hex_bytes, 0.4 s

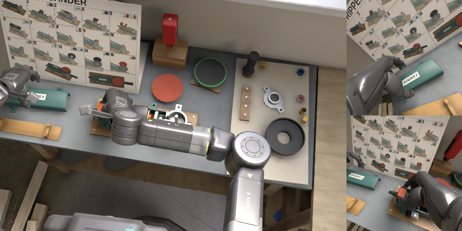R -202 1057 432, -49 87 6, 17 2 99, 14, tips 16 27 124, 15 66 125, 6 45 63, -10 43 56, -22 42 51. L -429 1080 495, 0 100 -1, -12 -1 -99, 76, tips 15 -1 125, 24 -92 126, 7 -92 126, -10 -40 66, -21 -39 59. Base. Camera 1143, 0 93 36, 100 0 0

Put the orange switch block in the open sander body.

800800800800800800D867E973E8347E68BC834800800800800800800800800800800800800800800800346800800800800800800800800800800800800800800800800800800
